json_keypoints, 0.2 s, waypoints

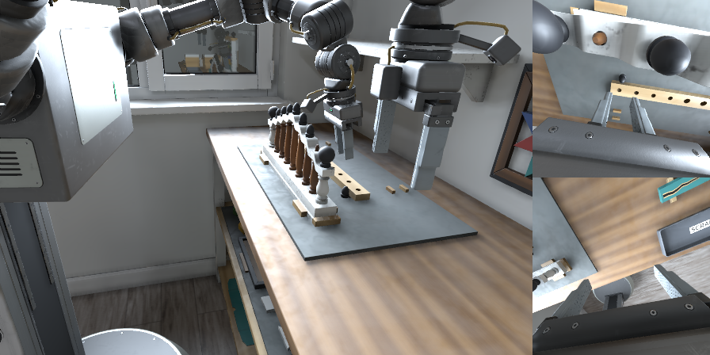R 577 -248 1035, 0 0 -100, 0 -100 0, 110. L 633 127 912, 20 0 -98, -11 99 -2, 32. Base. Camera 372 -642 1187, 9 91 -41, 100 -8 3
{"right": {"points": [577.1, -247.5, 1154.6, 577.2, -182.6, 1034.6, 577.2, -312.6, 1034.7]}, "left": {"points": [608.1, 126.4, 1029.1, 629.9, 152.5, 911.1, 635.5, 100.6, 912.2]}, "base": [0.0, 0.0, 0.000]}

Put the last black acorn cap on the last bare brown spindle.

{"right": {"points": [577.2, -247.4, 1154.7, 577.2, -182.4, 1034.7, 577.1, -312.4, 1034.7]}, "left": {"points": [632.9, 125.8, 995.8, 637.6, 152.1, 875.8, 646.0, 100.0, 876.4]}}
